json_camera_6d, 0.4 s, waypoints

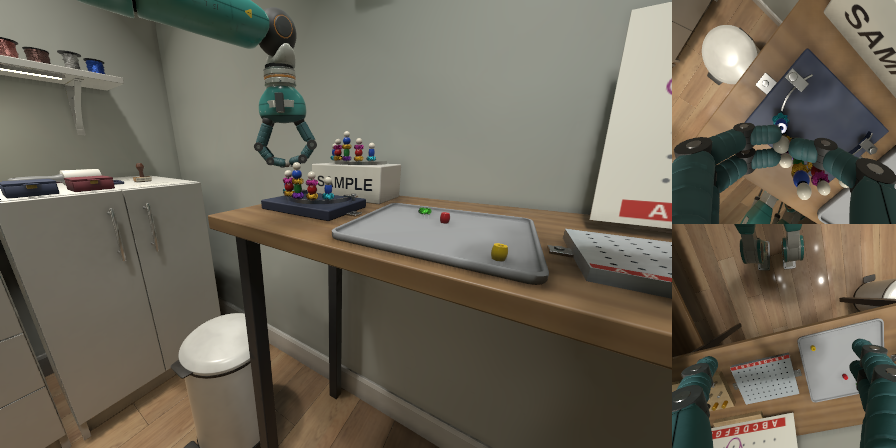R 169 -159 91, 0 96 28, -70 -20 68, 126, tips 0 -75 146, 12 74 147, -12 74 147. L -100 -119 521, 3 95 31, 100 -5 5, 5, tips 0 12 129, 12 -10 131, -12 -10 131. Base. Camera 918, 0 -96 -28
{"right": {"position": [0.169, -0.159, 0.091], "rotation": [-0.713, 0.197, -0.673, -0.701, -0.201, 0.684], "gripper": 0.126, "thumb": [0.000, -0.075, 0.146], "index": [0.012, 0.074, 0.147], "middle": [-0.012, 0.074, 0.147]}, "left": {"position": [-0.100, -0.119, 0.521], "rotation": [-0.066, -0.306, 0.950, 0.997, -0.049, 0.053], "gripper": 0.005, "thumb": [0.000, 0.012, 0.129], "index": [0.012, -0.010, 0.131], "middle": [-0.012, -0.010, 0.131]}, "base": [0.000, 0.000, 0.000]}

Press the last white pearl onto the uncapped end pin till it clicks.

{"right": {"position": [0.169, -0.159, 0.091], "rotation": [-0.713, 0.197, -0.673, -0.701, -0.201, 0.684], "gripper": 0.126, "thumb": [0.000, -0.075, 0.146], "index": [0.012, 0.074, 0.147], "middle": [-0.012, 0.074, 0.147]}, "left": {"position": [-0.100, -0.096, 0.527], "rotation": [-0.065, -0.308, 0.949, 0.997, -0.056, 0.050], "gripper": 0.003, "thumb": [0.000, 0.011, 0.128], "index": [0.012, -0.010, 0.130], "middle": [-0.012, -0.009, 0.131]}, "base": [0.000, 0.000, 0.000]}
